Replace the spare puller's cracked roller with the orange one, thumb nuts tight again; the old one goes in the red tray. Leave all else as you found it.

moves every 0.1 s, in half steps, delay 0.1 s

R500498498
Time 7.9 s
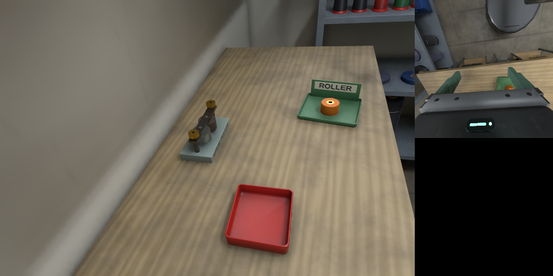C537 R631582447500600500464500407110e657482369

B505499500
B517497500
B532494500
B545491500
B552490500
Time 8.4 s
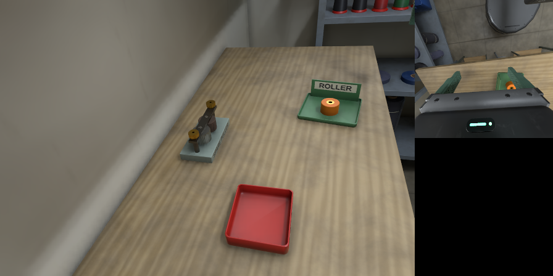C537 R624582452500600500464500407110e651482372

B551490500
B544492500
B532494500
B516497500
hold
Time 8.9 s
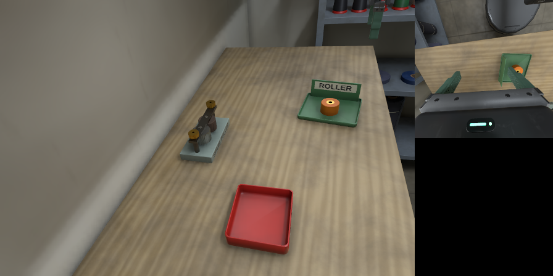C537 R603583465500600500464500407110e630482385

hold
R500500498
hold
hold
hold
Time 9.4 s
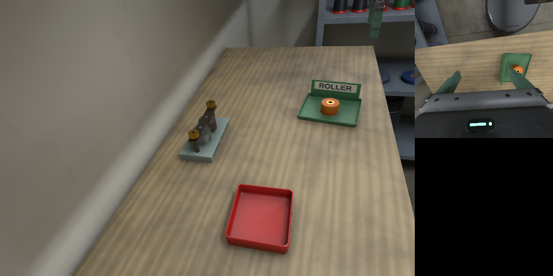C537 R603583464500600500464500407110e629482386

R476500492500512500460
R448504486502524500460
R426506483502530500460
R418506479500534500500
R416506479500538502460
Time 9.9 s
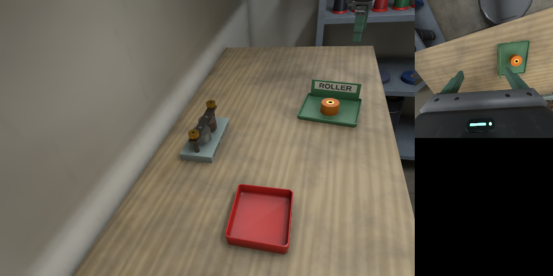C537 R592584462500600500448501415085e626482386

R416506479500538502470
R414506479500538502500
R414506479500538500500
R416506479500536500500
R416506479500536502500
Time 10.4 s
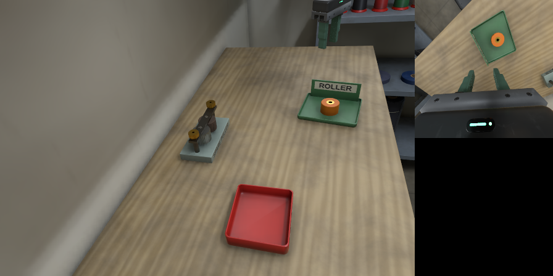C537 R568586456501600500421501439044e616485388

R416506481500538502500
R416506481500538502500
R416506479500538502500
R416506479500538502500
R416506479500538502500
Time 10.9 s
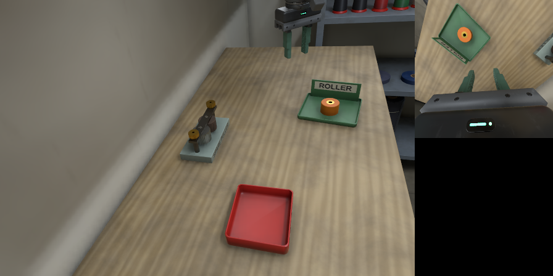C537 R545588451500600500404500470044e604490389

R416506479500538502500
R416506479500536500500
R416506479500536500500
R416508479500538502500
R416506481500538502500
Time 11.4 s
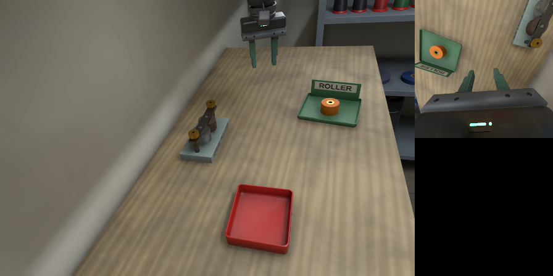C537 R521590445501600500400501505044e589497390

R418506481500538502500
R416506479500538502500
R416506479500536502500
R416510481500536500500
R420516481500538500500
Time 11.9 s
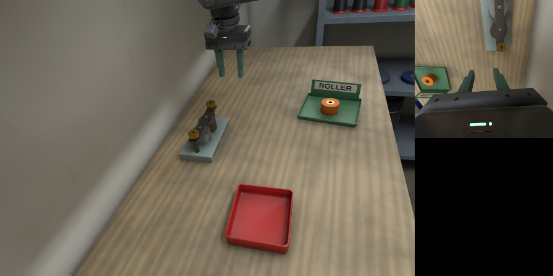C537 R498592440500600500408500540044e574509390

R424522481500536502500
R442530487500530502500
R464532490500524502500
R484520496500514502500
hold
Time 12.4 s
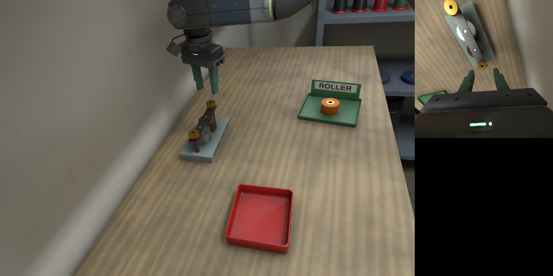C537 R482599436500600500423500564044e561523390

hold
hold
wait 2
R504498498
hold
hold
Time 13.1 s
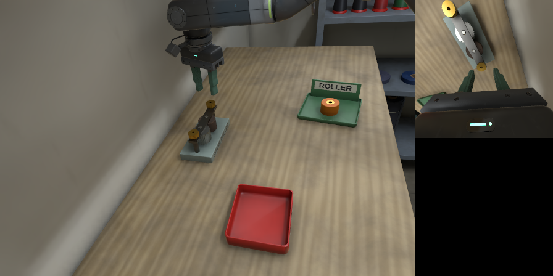C537 R482599436500600500424500564044e561523390

hold
R506510496
R508524492
R506536492
R504542496
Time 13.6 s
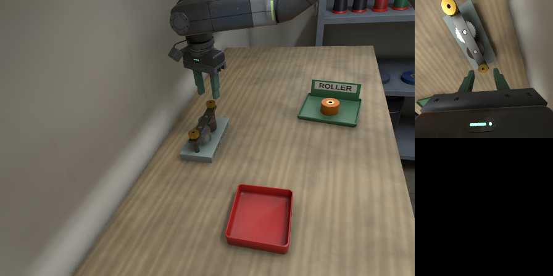C537 R483603435500600500424500564044e561523390

R504538500
R502526500
R502512498
R502504498
hold
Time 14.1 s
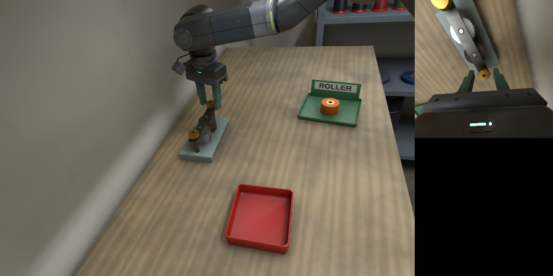C537 R483611435500600500424500564044e560525390

R502498500500500500460
R502498500500500500460
R502498500500500500460
hold
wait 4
R502498498500500500471
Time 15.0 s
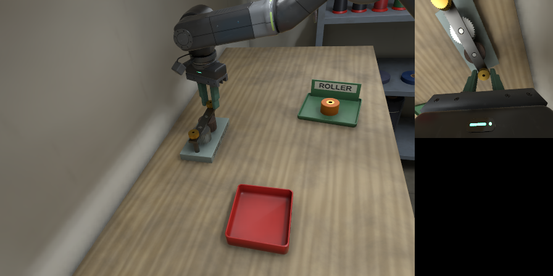C537 R483611435500600500424500564026e560525390

hold
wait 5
R502498500502454500500
R502498500502408500500
R502498500500392500500
R502498498500392500500
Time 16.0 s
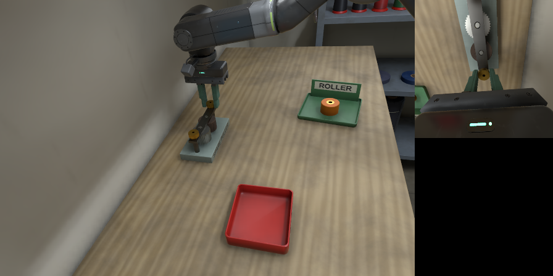C537 R483611435500600500403500526025e560525390

R502498498500390500500
R500498498500390500500
R500498500500390500500
R500498500500390500500
R500498500500390500500
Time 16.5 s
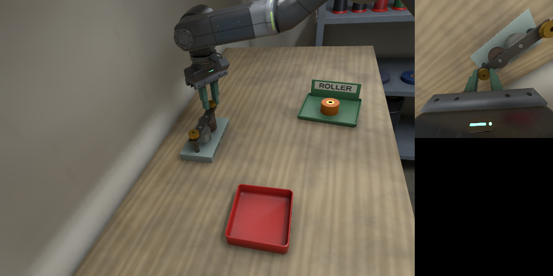C537 R483611435500600500428500431025e560525390

R500498498500392500500
R500498498502392500500
R500498498502390500500
R500498498500390500500
R500498498500390500500
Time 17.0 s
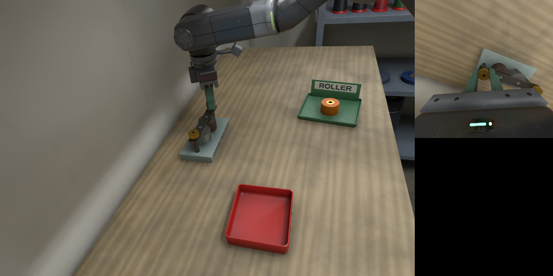C537 R483611435500600500522500402025e560525390

R500498498500390500500
R500498498500390500500
R500498498500390500500
R500498498500390500500
R500498498500390500500
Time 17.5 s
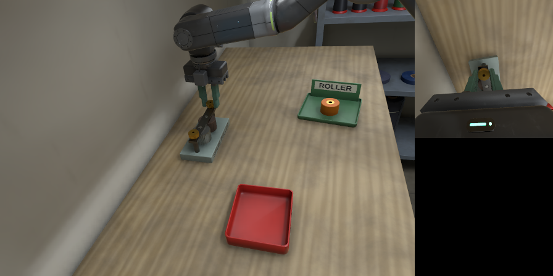C537 R483611435500600500595500469025e560525390

R502498498500390500500
R502498498500390500500
R502498498500394500500
R502498498500412500500
R502498498500434500510
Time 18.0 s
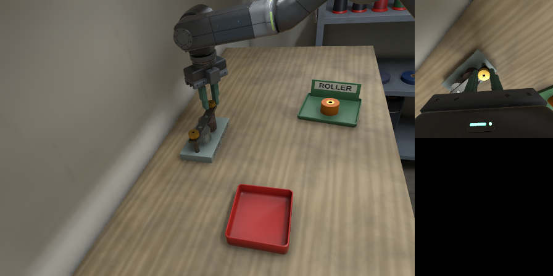C537 R483611435500600500577500563025e560525390

R502498498500462500500
hold
hold
hold
hold
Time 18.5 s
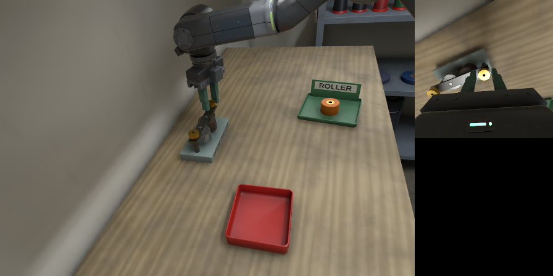C537 R483610435500600500561500580035e560525390

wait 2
R502498500500546500500
R502498500500594500500
R502498500502610500500
R500498498502610500500
R500498498500610500500
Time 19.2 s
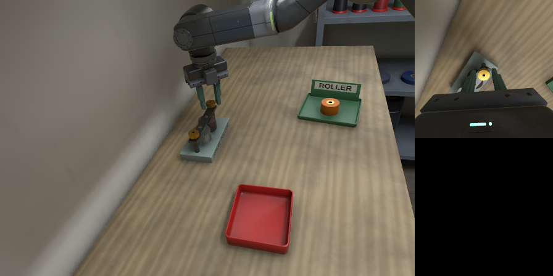C537 R483610435500600500596500527035e560525390

R502498500500612502500
R502498500500612502500
R502498500500610500500
R502500500500610500500
R502500498500612500500
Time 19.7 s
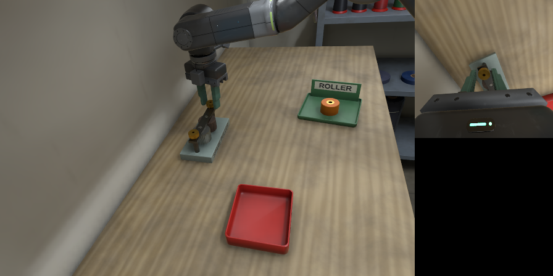C537 R483610435500600500572500430035e560525390

R502496498500612500500
R502498500500610500500
R502498500500610502500
R502498500500612502500
R502498498500612500500
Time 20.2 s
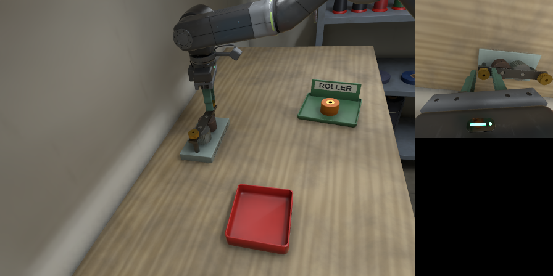C537 R483610435500600500475500403035e560525390

R502500498500612500500
R502498498500610500500
R502498500500610502500
R502498500500612502500
R502498500500612500500
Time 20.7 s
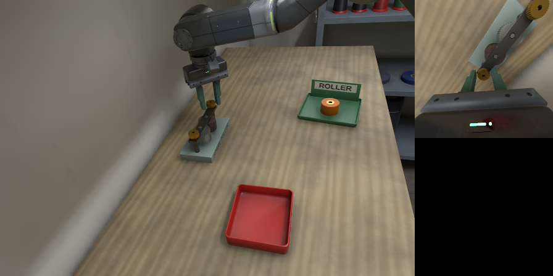C537 R483611435500600500404500473035e560525390

R502498500500610500500
R502500498500610500500
R502498498500612502500
R502498500500612502500
R502498500500610500500
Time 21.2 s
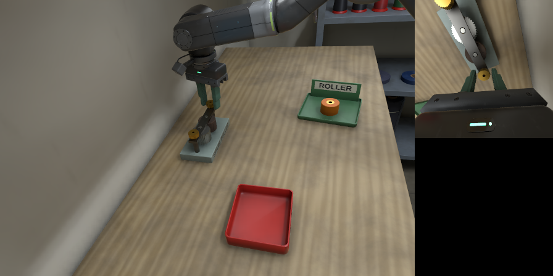C537 R483610435500600500429500570035e560525390

R502498500500606500500
R502498498500592500500
R502498498500570502500
R502498500502538500500
R502498500500512500500
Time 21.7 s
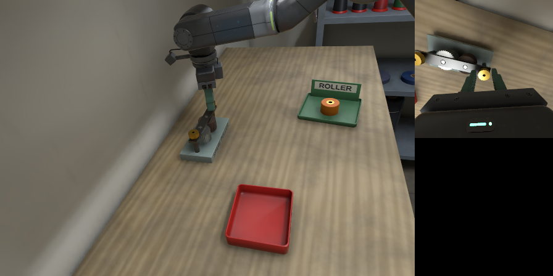C537 R483610435500600500502500600035e560525390

hold
R502498500500500500465
hold
hold
hold
hold
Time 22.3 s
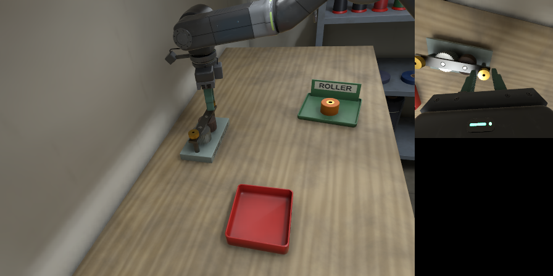C537 R483610435500600500505500600035e560525390

hold
hold
hold
R502498498500452500500
R502498498500406500500
R502498498500390500500
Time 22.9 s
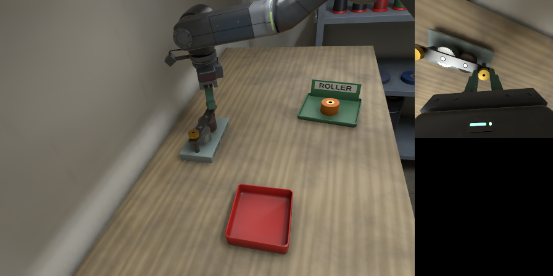C537 R483610435500600500480500598025e560525390

R502498498500390500500
R502498498500390500500
R502498498500388500500
R502498498500388500500
R502498498500390500500
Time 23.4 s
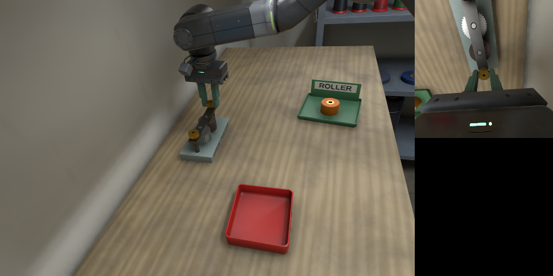C537 R483610435500600500405500533025e560525390

R502498498500390500500
R502498498500388500500
R502498498500388500500
R502498498500388498500
R502498498500390498500
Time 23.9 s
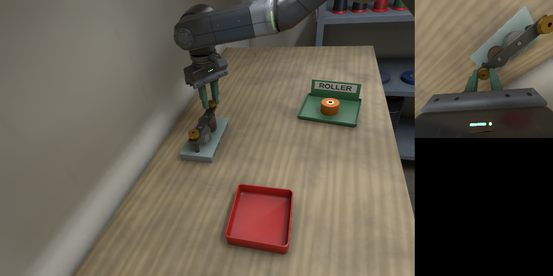C537 R483610435500600500424500435025e560525390

R502498498500390500500
R502498498500388500500
R502498498502388500500
R502498498502388500500
R502498498500388500500
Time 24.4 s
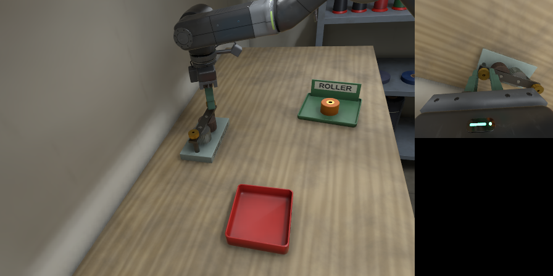C537 R483610435500600500518500402025e560525390

R502498498500390500500
R502498498502390500500
R502498498502388500500
R502498498500388500500
R502498498500390500500
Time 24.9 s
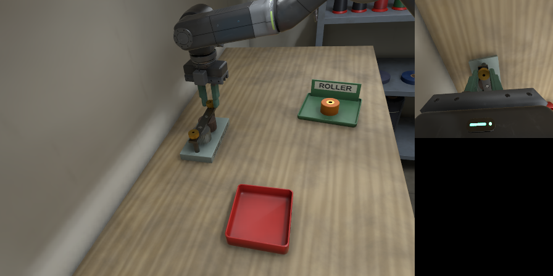C537 R483610435500600500594500467025e560525390

R502498498500390500500
R502498498500388500500
R502498498500392500500
R502498498500408500500
R502498498500430500510
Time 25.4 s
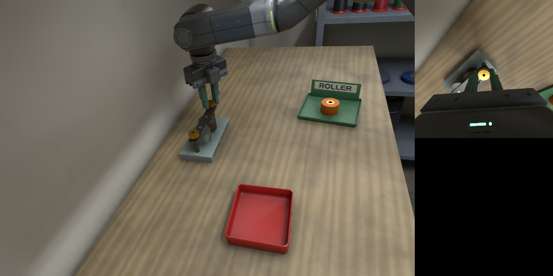C537 R483610435500600500578500562025e560525390

R502498498502462500500
hold
R502498498500498500500
hold
hold
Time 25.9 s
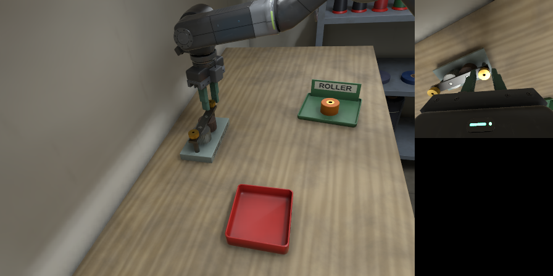C537 R483610435500600500560500580035e560524390

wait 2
R502500500500548500500
R502500500500594500500
R502498500500610500500
R502496500500610500500
R502498500500610500500
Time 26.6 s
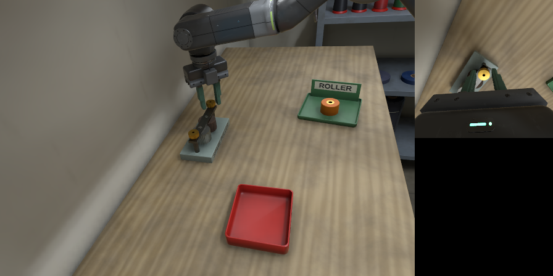C537 R483610435500600500596500526035e560525390

R502500500500612500500
R502498498500612500500
R502498498500610500500
R502498498500610500500
R502498500500612500500
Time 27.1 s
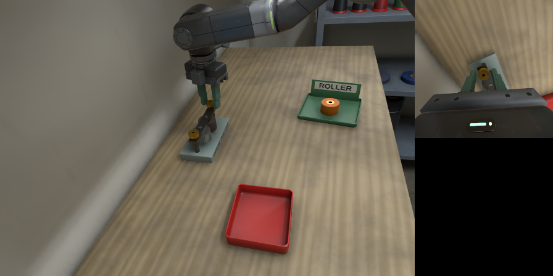C537 R483610435500600500571500430035e560525390

R502498500500612500500
R502498500502610500500
R502498498502610500500
R502498498500612502500
R502498500500612502500
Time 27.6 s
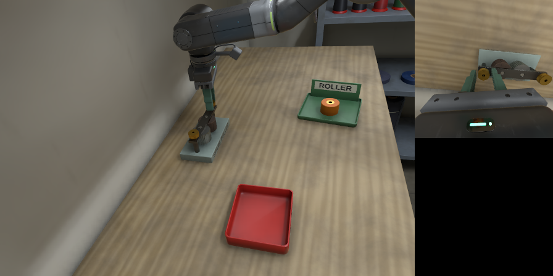C537 R483610435500600501475501403035e560525390

R502498500500610500500
R500500498500610500500
R502500498500612502500
R502498500500612502500
R502496500500610500500
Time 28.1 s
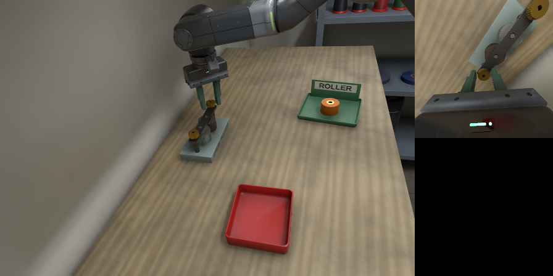C537 R483610435500600500404500473035e560525390

R502498500500610500500
R502500500500612502500
R502498500500612502500
R502498498500610500500
R502498498500610500500
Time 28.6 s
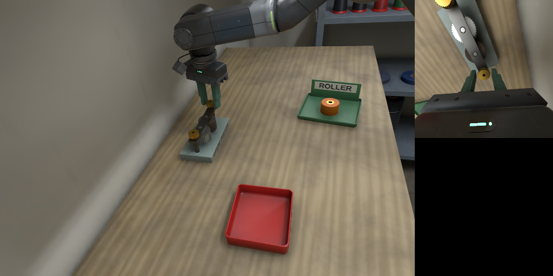C537 R483610435500600500428500570035e560525390

R502498498500608500500
R502498500500592502500
R502498500500570502500
R502498500500538500500
hold
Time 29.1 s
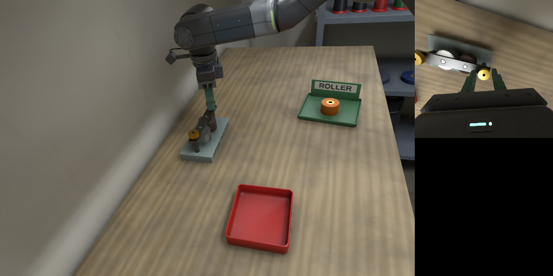C537 R483610435500600500502500600035e560524390

hold
R502498498500500500465
hold
hold
hold
hold
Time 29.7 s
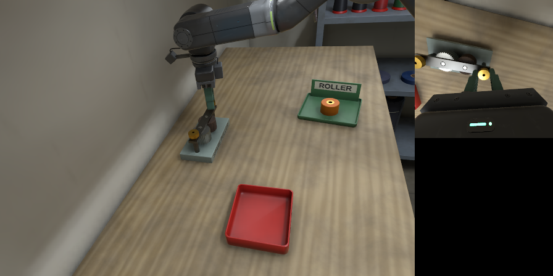C537 R483610435500600500504500600026e560525390

hold
R502498498500454500500
R502498498500406500500
R502498498500390500500
R502498498500390500500
R502498498500388500500
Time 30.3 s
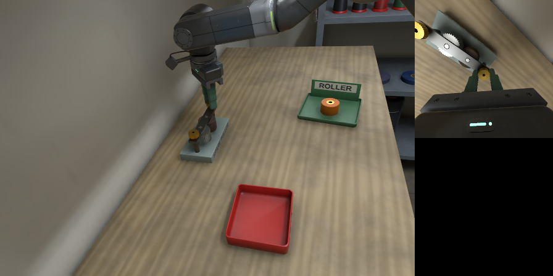C537 R483610435500600500452500588025e560525390

R502498498500388500500
R502498498500390500500
R502498498500390500500
R502498498500388500500
R502498498500388500500
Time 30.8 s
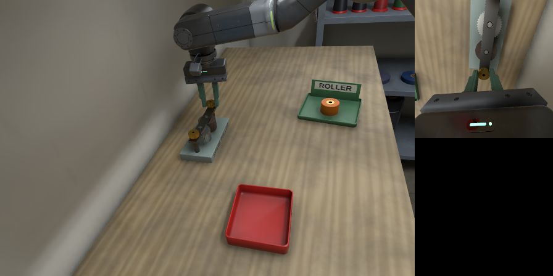C537 R483610435500600500400500502025e560525390

R502498498500388500500
R502498498500388500500
R502498498500390498500
R504498498500390498500
R504498498502388500500
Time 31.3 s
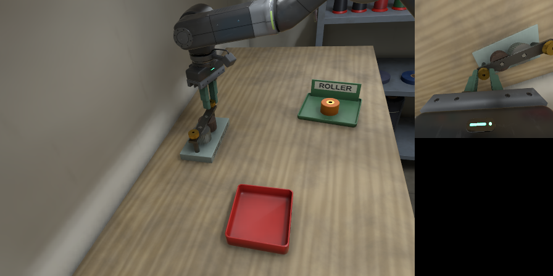C537 R483610435500600500448500415025e560525390

R504498498500388500500
R504498498500390500500
R504498498502390500500
R504498498502388498500
R504498498500388498500
